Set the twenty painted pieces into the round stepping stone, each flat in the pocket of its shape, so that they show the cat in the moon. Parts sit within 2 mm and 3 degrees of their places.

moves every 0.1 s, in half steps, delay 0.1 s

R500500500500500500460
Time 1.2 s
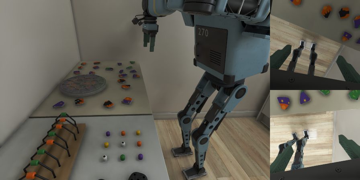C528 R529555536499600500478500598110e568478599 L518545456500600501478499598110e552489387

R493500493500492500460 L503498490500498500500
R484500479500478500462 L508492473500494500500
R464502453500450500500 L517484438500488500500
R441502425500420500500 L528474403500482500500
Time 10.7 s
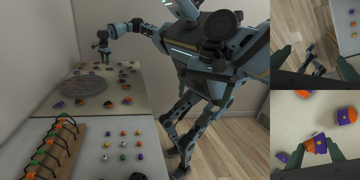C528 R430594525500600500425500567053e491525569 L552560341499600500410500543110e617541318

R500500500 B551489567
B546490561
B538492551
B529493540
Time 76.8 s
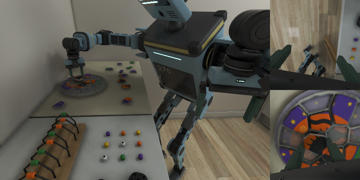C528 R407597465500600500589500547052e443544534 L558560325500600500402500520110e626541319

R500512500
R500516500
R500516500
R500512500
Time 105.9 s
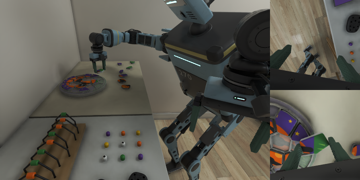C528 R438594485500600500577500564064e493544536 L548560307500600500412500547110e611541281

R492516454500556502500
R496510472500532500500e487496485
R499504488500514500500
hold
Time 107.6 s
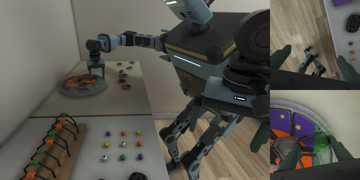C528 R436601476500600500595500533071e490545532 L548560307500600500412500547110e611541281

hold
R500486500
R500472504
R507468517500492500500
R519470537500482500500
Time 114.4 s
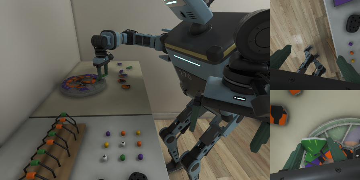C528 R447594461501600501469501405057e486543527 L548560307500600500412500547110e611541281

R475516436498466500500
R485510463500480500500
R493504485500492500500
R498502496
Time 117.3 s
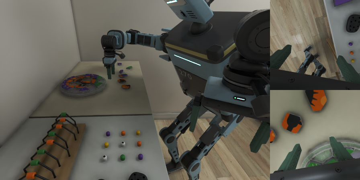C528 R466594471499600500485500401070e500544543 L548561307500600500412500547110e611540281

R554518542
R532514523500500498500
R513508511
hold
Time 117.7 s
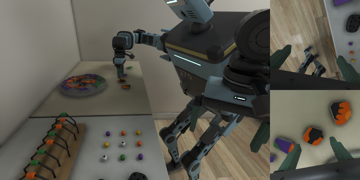C528 R477597479500600500485500401070e508544549 L548560307500600500412500547110e611540281

R500500500
hold
R500502500
R500516500
R502528502500498500500
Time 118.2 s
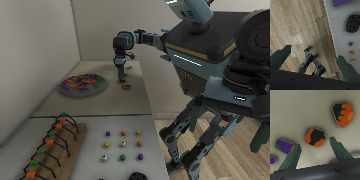C528 R477599479500600500485500401070e508544549 L548560307500600500412500547110e611540281

R502532502500496500500
R502532502
R500524500
R500512500
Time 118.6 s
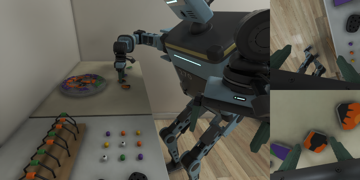C528 R477605479500600501487501401070e509545549 L548560307500600500412500547110e611540281

R500504498
hold
R500500500
R500500500500500500480
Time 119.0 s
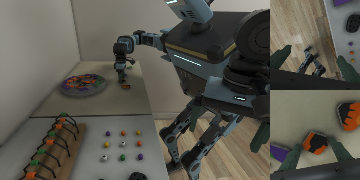C528 R477606479500600500487500401070e509545549 L548560307500600500412500547110e611540281

hold
hold
hold
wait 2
R500482500500500500490
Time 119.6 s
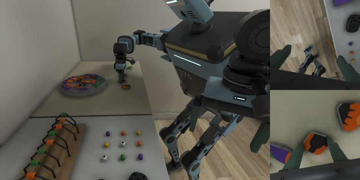C528 R477606479500600500487500401057e508545549 L548560307500600500412500547110e611540281

R498466500500502500500
R486454499500514500500
R470450497500530500500
R441458493500558500500
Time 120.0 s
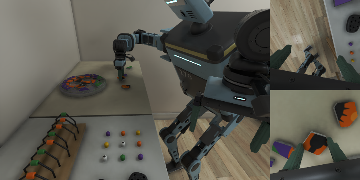C528 R475598479500600500479500402056e507544548 L548560307500600500412500547110e611540281

R417470491500582500500
R407484488502592500500e451494462 Le500500498
R407494488502594502500e448492456
R405498490502596502500e452494456
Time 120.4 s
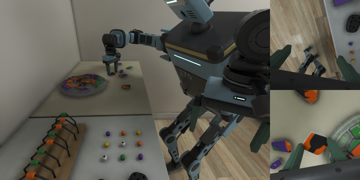C528 R457592476501600500426501433056e497543540 L547560307499600500412500547110e611541281

R407500490500596502500
R405502488500596502500
R407508490500592502500
R415512491500586502500
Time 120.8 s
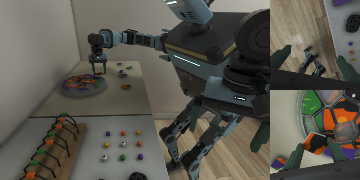C528 R436592474501600499400501499056e487543529 L548560307500600500412500547110e611541281

R425514492502576502500e468498453
R445514495502554502500
R468510497500532502500
R486506499500516502500
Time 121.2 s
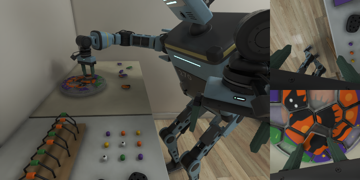C528 R422595472501600500412501547056e481544520 L547561307500600500412500547110e611541281

hold
hold
hold
R498504498
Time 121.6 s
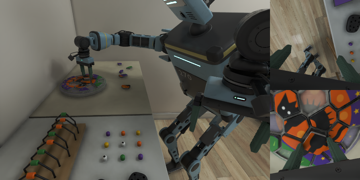C528 R421595472500600500414500551056e481544520 L548560307500600500412500547110e611541281

R498510496
R500514498
R500514500
R500512500
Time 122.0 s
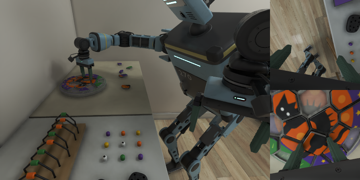C528 R421598471500600500414500551056e481545520 L548560307500600500412500547110e611541281

R500508500500500500510
R500502500500500500507
hold
hold
hold
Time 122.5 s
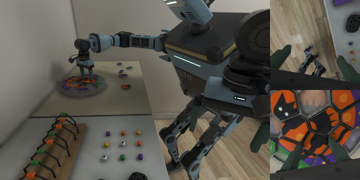C528 R421599471500600500414500551063e481545519 L548560307500600500412500547110e611541281

hold
R500486500
R502472502500498500512
R517472509500490500500
R538480519500480500500
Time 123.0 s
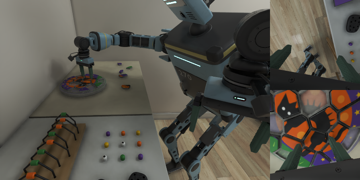C528 R422595472500600500412500548075e482544521 L548561306500600500412500547110e611541281

R571484538500460498500
R603488556500444498500e570492590
R618494562500436500500
R620498562498434498500
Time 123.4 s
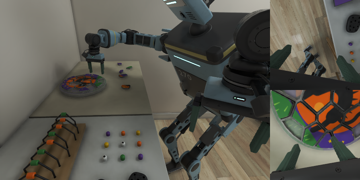C528 R442592483499600500401499512075e495543539 L548560307500600500412500547110e611541281

R620506562500434498500
R618512562500436498500
R609516557500440498500
R594520548500448498500
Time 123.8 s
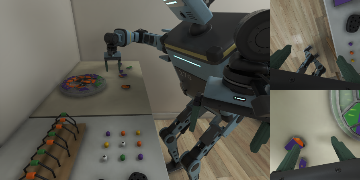C528 R467594497499600500406499465075e518544554 L548560307500600500412500547110e611541281

R569518534500462498500
R542514523500476498500
R519508510
R504502504500498498500
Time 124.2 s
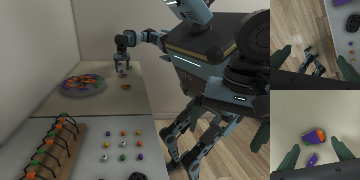C528 R477597502500600500415500447075e530544559 L548560307500600500412500547110e611541281

hold
R500500500500500500500
hold
R500502500
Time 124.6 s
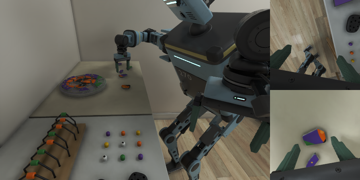C528 R477597502500600500416500446075e530544559 L548560307500600500412500547110e611541281

R502516500500498500500
R504528500500496500500
R504534500
R502532500
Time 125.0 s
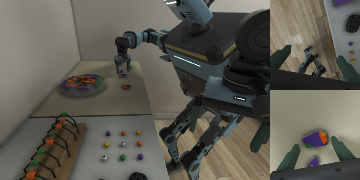C528 R478602502500600500417500445075e530543559 L548560307500600500412500547110e611541281

R500522500
R500512500
hold
hold
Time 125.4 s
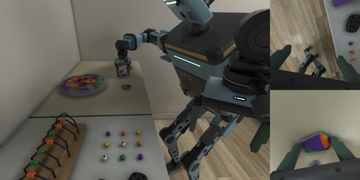C528 R478606502500600500417500445075e530543559 L548560307500600500412500547110e611541281

R500500500500500500480
hold
hold
hold
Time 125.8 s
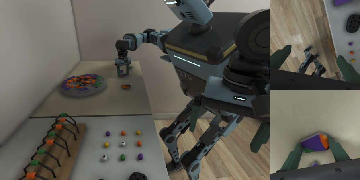C528 R478606502500600500417500445063e530543559 L548560307500600500412500547110e611541281

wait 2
R500484500500500500490e502506502
R498466498e500506500
R489454487500510500500e482504496
R475450470500522500500
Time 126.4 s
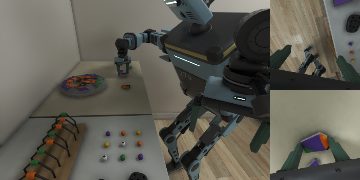C528 R478601502500600500416500446062e528544559 L548560307499600500412500547110e611541281

R453458440500544500500
R433472415502562500500
R424484404502570500500
R424492402500572500500
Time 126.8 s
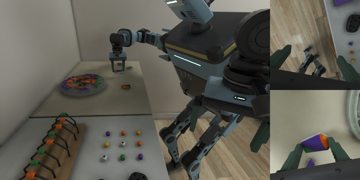C528 R466593487501600500402501480062e507543548 L548560307500600500412500547110e611541281

R426498404500572502500
R426500404500572502500
R424504404500572502500e422494412
R424508406500570502500e432492409
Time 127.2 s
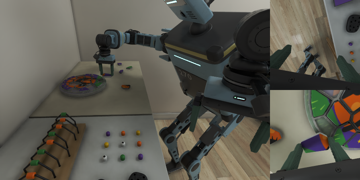C528 R450592465501600500406501534062e487543529 L548560307500600500412500547110e611541281

R430510414500564502500
R439512425500558502500
R455510448498542502500
R473508470498524502500
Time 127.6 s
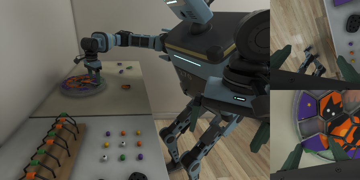C528 R436595447501600500431500573062e477543511 L547561306500600500412500547110e611541281

R487504487500512502500
hold
hold
R500500502
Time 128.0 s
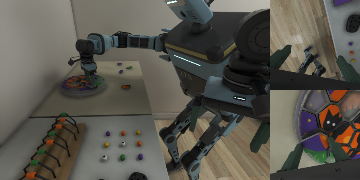C528 R434595444500600500437500578062e476544509 L548560307500600500412500547110e611541281

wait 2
R500504500
R498510500
R498514500
R500514500
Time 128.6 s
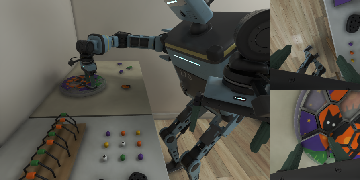C528 R433597444500600500437500578062e476545509 L548560307500600500412500547110e611541281

R500510500
R500506500500500500510
R500504500500500500507
hold
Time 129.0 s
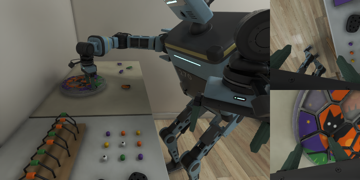C528 R433599444500600500437500578070e476545509 L548560307500600500412500547110e611541281

hold
hold
hold
R500486500
R502472502500498500500
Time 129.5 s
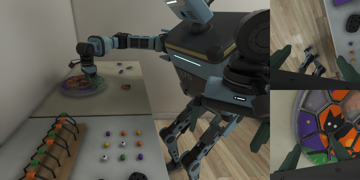C528 R433598444500600500437500578069e476545509 L548560307500600500412500547110e611541281

R514470505500488500500
R535478507500472500500e510486523
R567486514500446500500e520490544
R594490522500422498500e529496560
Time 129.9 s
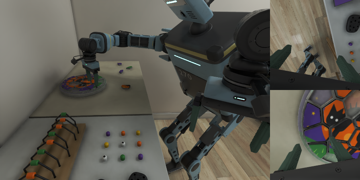C528 R442593446499600500421500561069e478542514 L547561307500600500412500547110e611541281

R607494527500410498500e533498561
R609498527500410498500
R608506525500410498500
R608510525500410498500
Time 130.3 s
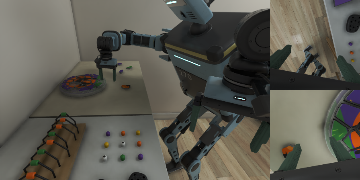C528 R465593452500600500400500498069e486543527 L548560307500600500412500547110e611541281

R600516524500418498500
R586520521500428498500
R561518515500448498500
R537512509500468498500
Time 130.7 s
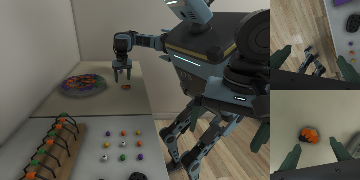C528 R483596457500600500415500447069e491545534 L548560307500600500412500547110e611541281

R518506502
R504502500500496500500
hold
R500500500
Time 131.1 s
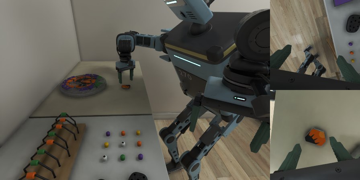C528 R486597457500600500419500441069e492545534 L548560307500600500412500547110e611541281

R500502500
R500514500e500498500
R502528500500502500500e500504498
R502534500e500508500
R502532500
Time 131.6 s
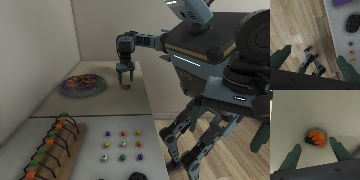C528 R486601457500600500419500442069e492546534 L548560307500600500412500547110e611541281

R500522500
R500512500
R500504500
hold
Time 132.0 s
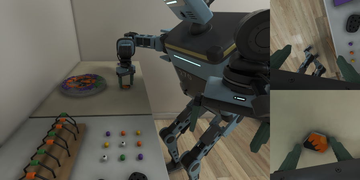C528 R486605457500600500419500442069e492547534 L548560307500600500412500547110e611541281

R500500500500500500479
hold
hold
hold
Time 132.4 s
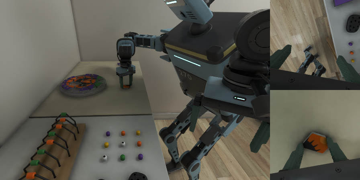C528 R486605457500600500419500442056e492547534 L548560307500600500412500547110e611541281

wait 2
R500484500500500500490
R496466500
R480454498500502500500
R458452498500506500500
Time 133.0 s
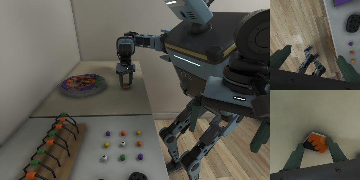C528 R485601457500600500418500442055e491545534 L548560307500600500412500547110e611541281

R417460497500510500500
R381470496500512500500
R367484497500514500500e471490462
R365494497500514502500e468490457
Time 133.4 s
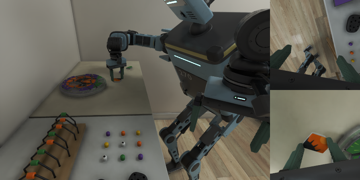C528 R465592456501600499414501449055e487543529 L548560307500600500412500547110e611541281

R365498495500514502500e463498447
R367502495500514502500e463498441
R369504497502514502500
R375506496502514504500
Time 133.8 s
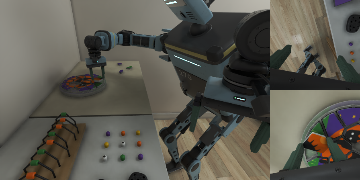C528 R436592455502600499409501458055e479542515 L548560307500600500412500547110e611541281

R387512497500514504500
R400512498500512502500
R418512499500508502500
R444512497500506502500
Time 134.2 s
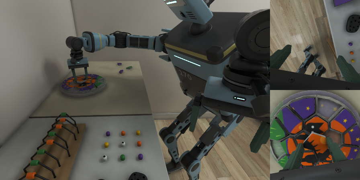C528 R412594454502600499406501467055e473544498 L548560307500600500412500547110e611541281

R468508499
hold
hold
hold
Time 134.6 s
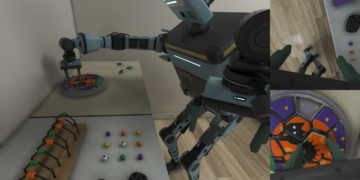C528 R406595454501600499405501469055e472544494 L548560307500600500412500547110e611541281

R500506500
R500510500
R500514498
R500514498
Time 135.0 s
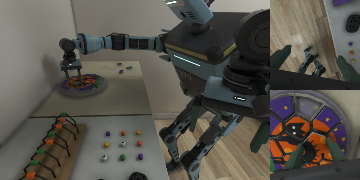C528 R406597454501600499405501469055e472545494 L548560307500600500412500547110e611541281

R500510500
R500506500500502502510
R500504500500502500507
R500502500500500500500
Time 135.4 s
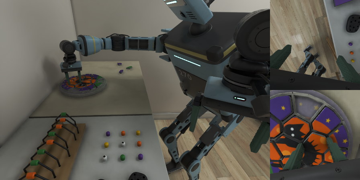C528 R406599454500600499405500470065e472546494 L548560307500600500412500547110e611541281

R500500500
hold
hold
hold
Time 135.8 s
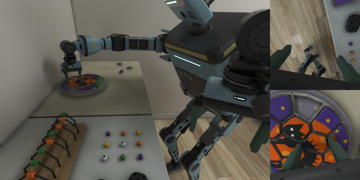C528 R406599454500600499405500470062e472546494 L548560307500600500412500547110e611541281

R500486500
R502472502500500500482e500480504
R513472513500504500500
R527478530500508500500
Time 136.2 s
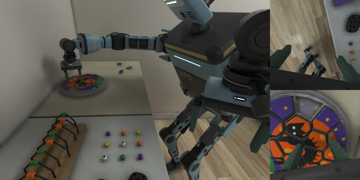C528 R408595455500600500404500471047e472543496 L548561306500600500412500547110e611541281

R549486558500516500500
R571490580500522500500
R584494593500526498500
R588496595500526498500e570498619
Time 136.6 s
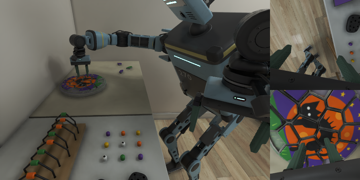C528 R421592471500600500401500486044e481543520 L548560307500600500412500547110e611541281

R588500597500526498500e577498608
R591500599500528498500e585504599
R589500599500528498500e592502591
R589502599500528498500
